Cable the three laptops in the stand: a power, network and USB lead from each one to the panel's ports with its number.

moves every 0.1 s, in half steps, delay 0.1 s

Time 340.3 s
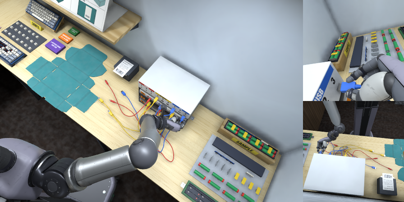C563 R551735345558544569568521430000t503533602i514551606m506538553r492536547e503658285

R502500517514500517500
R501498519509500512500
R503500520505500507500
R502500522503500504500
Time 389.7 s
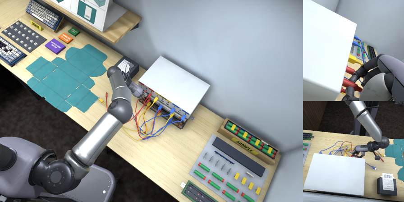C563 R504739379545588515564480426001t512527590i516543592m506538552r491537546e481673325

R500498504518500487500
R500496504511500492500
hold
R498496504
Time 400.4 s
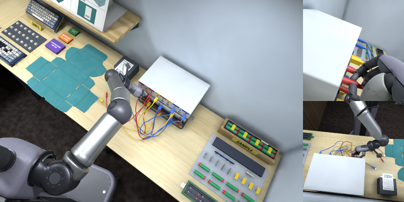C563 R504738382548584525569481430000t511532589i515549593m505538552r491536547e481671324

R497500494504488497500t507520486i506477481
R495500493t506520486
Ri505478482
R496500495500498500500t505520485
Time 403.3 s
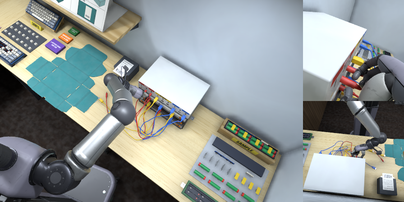C563 R504738381547583532575482437008t514524591i515554591m505536560r491534553e484669322

R493476492e510494490
R489468487i500499500e509484487
R486460481e511478483
R478460479t500497500i500502500e510474482
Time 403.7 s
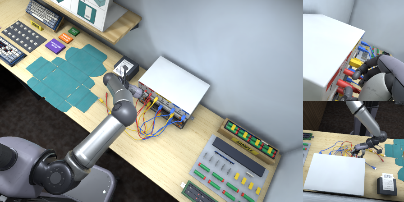C563 R503736380547583532575482437008t515525591i515555591m505536562r491534555e485668320

R461478488502492501500e502482492
R443504503501484503500
R422530517502476505500
R409546525501468507500
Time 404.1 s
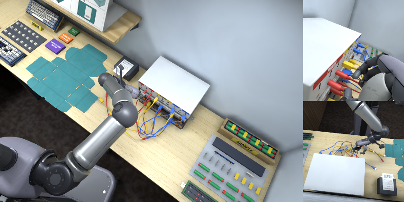C563 R498732378545583534578483439011t515522591i514557591m505536562r491534555e486664318

R400558527501464510500
R397568525500462512500
R400574525500462512500
R401578523499462511500
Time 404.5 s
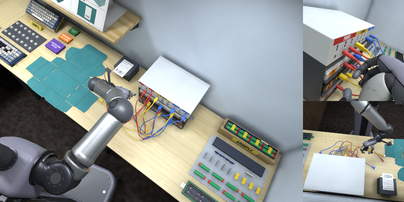C563 R482741383534584542588487455012t515522591i514557591m505536562r491534555e481668323

R404582525499462511500
R405584523499462511500
R408584522499462511500
R409584520497462510500
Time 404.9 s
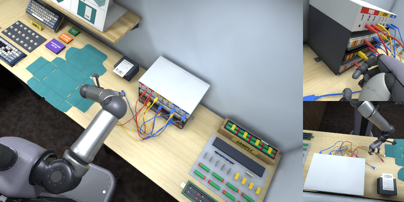C563 R466755387519586547597492476012t515522591i514557591m505536562r491534555e475675329

R412582522497462510500
R418578521497464510500
R429566518498470508500
R442552514499476506500
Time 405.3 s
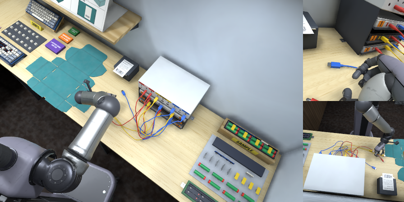C563 R451769391504588548600497497012t515522591i514557591m505536562r491534555e467683334

R464532507498484504500
hold
R493504501
hold
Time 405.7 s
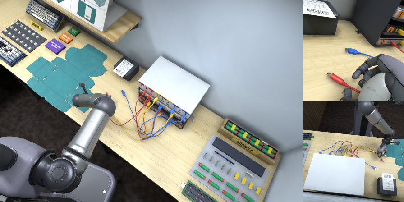C563 R443776393496588546600500508012t515522591i514557591m505536562r491534555e463688335

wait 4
R501498498
hold
hold
hold
R506508515500502500500
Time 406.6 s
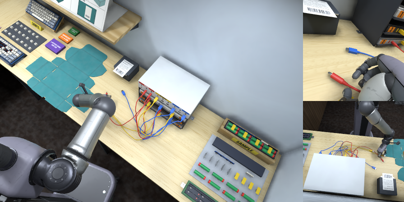C563 R443776393496588546600500508012t515522591i514557591m505536562r491534555e463688335

R514516528500506500500
R515522531
R512522527500504500500
R506520515
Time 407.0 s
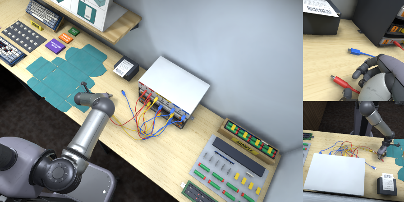C563 R445778396497589546600500506012t515522591i514557591m505536562r491534555e462690335

R502520508
R501520503
R500520500
hold
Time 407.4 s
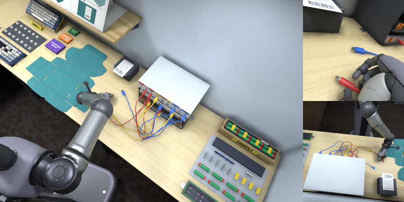C563 R446781398497589546600500505012t515522591i514557591m505536562r491534555e460694335

hold
hold
Rt499504500i500496500
Rt499505500
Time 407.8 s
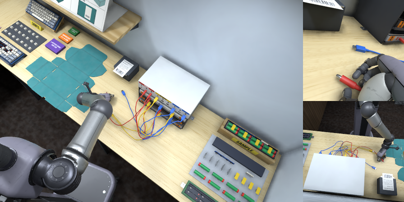C563 R446783398497588547600500505012t515522590i515557591m505536562r491534555e459695335

R498502499i500496500
Ri501496500
Ri501496500
Ri500496500
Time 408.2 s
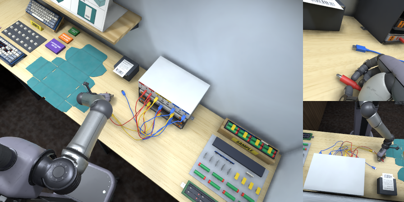C563 R446783398497588547600500505005t515526590i515552591m505536562r491534555e459695335

Rt499502500i500496500
Rt499503500i500496500
Ri501496500
Rt500502499i501498499
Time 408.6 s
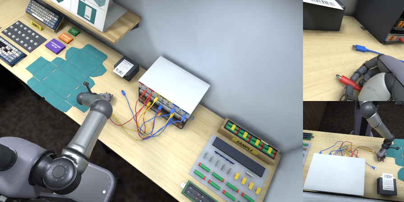C563 R446783398497588547600500505002t515527590i515548592m505536562r491534555e459695335

Rt500506497i501494496m500500498r500501498
Rt501511494i502490493m500500497r500500497
Rt501513494i502488493
Rm500500497r500500498
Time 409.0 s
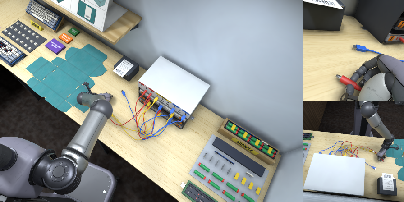C563 R446783398497588547600500505000t515529589i516547591m505536560r491534554e459695335

Rm500500497r500500498
R498494499r500500498
R498486499m500500497r500500498
R500474500t501510495i502490494r500501498e513484498
R504462497501502498500t501506497i501494497m500500498r500501498e517478498
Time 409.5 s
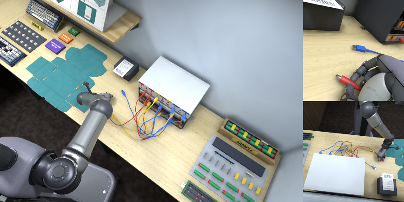C563 R446783398497589546600500505000t515529590i516547591m505536556r491534551e460694335

R516450491502508496500t501505498i501495498m500500498r500501498
R535438483501516494500m500501498r500501498
R553428474499526493500t500505498
R568418469499534490500
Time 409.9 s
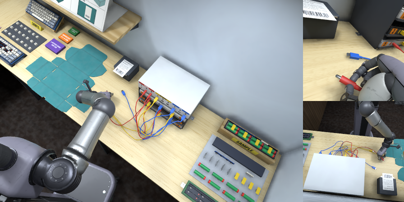C563 R448777398499588547600499503000t515529590i516547592m505537554r491535548e463690335

R577412465499538490500i501494496r500501499
R580410462500540488500t501507497i501493496
R581412460497540489500t501508496i502492495
R581414460497540489500t501510495i502491494
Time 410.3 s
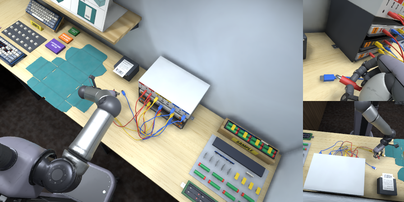C563 R461762392514588545598494481001t515529590i516547591m505537553r491536547e470680332

R586416460495540488500t501511495i502489494
R588420460495538488500t501512494i500489493
R588426460494536490500t502510495i500490494
R585434462496534491500t502506497i501494497
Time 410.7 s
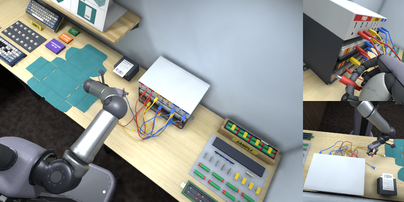C563 R476748385530588538591487460000t514529590i516546591m505537553r491536547e477672327

R575446468495528493500t502505498i501495498
R560458474497522494500t501505498
R536474484
hold
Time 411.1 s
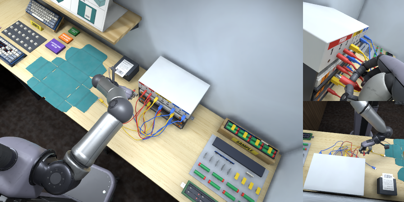C563 R490738379539587530582482446001t515529590i516547592m505537553r491536547e482667323

hold
R500498500
hold
hold
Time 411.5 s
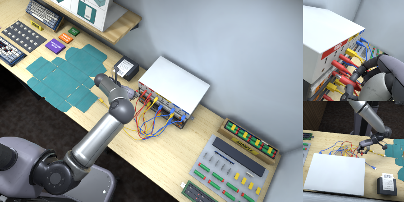C563 R492737378541587529580481444001t515529590i516547592m505537553r491536547e483666322

R502504508498506499500
R507510516497512501500
R508510518
R509508516499508502500
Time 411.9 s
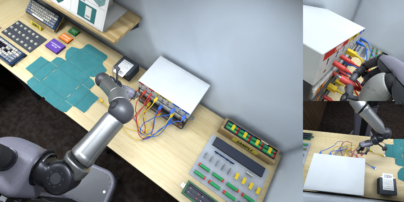C563 R493737379541587527579481441001t515529590i516547592m505537553r491536547e482667323

R508502514
R508500511
hold
hold
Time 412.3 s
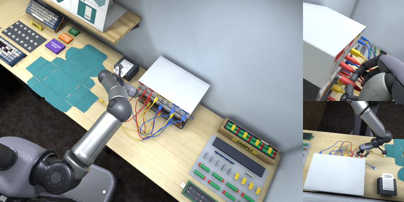C563 R495739382542587525577481439001t515529590i516547592m505537553r491536547e480669325

hold
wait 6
R497496501t501507497i501493495
Rt501508496i501492494
R501496503t501509496i501491494
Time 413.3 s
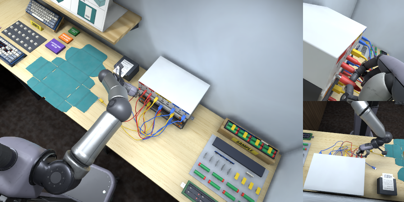C563 R495739383542587525577481439001t515529590i516547592m505537553r491536547e480669325

R503496504
R503498504
R500498504
R500498504
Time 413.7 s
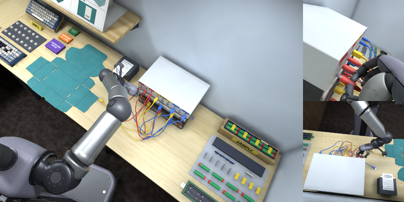C563 R496738383542587525577481439001t515529590i516546591m505537553r491536547e480670325

hold
R501496503t501510496i502490495
Rt501512495i502489494
Rt502514493i503487492
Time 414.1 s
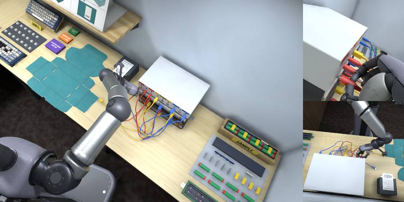C563 R496738384542587525577481439001t515529590i516546591m505537553r491536547e480670325

Rt502515492i503485490
Rt503517490i503484488
Rt503519489i504482487
Rt505524483i506478480
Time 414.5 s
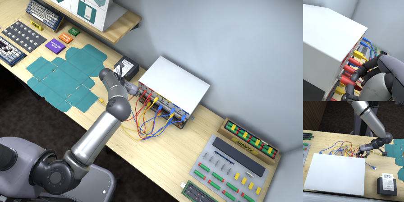C563 R496738384542587525577481439000t514529590i516547592m505537553r491536547e480670325

R500498504500502500500t505525482i506477479
R500500504500504500500t505526481i506476478
R502500505500506500500
R501500507500506500500
